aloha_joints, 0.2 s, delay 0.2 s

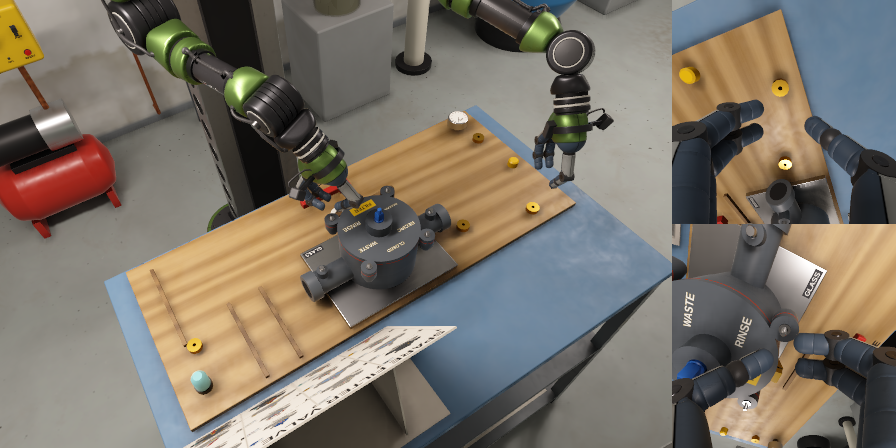R joints -16 0 93 15 -50 163, 517 -59 164, 4 8 -100, -87 -49 -7, 16, tips 0 -17 130, 12 16 131, -12 16 131. L joints 18 29 51 33 -52 124, 664 359 144, 0 0 -100, 91 -41 0, 36, tips 0 27 146, 12 -26 146, -12 -25 146. Torso joints 839. Base. Camera 1060 -338 903, -54 28 -79, 52 86 -5
[0.312, 0.498, 0.887, 0.577, -0.909, 2.156, 0.28, 0.000, 0.027, 0.146, 0.012, -0.026, 0.146, -0.012, -0.025, 0.146, -0.288, -0.005, 1.618, 0.258, -0.872, 2.844, 0.12, 0.000, -0.017, 0.130, 0.012, 0.016, 0.131, -0.012, 0.016, 0.131, 0.839, 0.000, 0.000, 0.000]

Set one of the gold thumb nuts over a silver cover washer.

[0.311, 0.497, 0.894, 0.574, -0.913, 2.160, 0.29, 0.000, 0.027, 0.145, 0.012, -0.026, 0.146, -0.012, -0.026, 0.147, -0.289, -0.007, 1.706, 0.240, -0.956, 2.873, 0.12, 0.000, -0.017, 0.130, 0.012, 0.017, 0.131, -0.012, 0.016, 0.131, 0.810, 0.000, 0.000, 0.000]
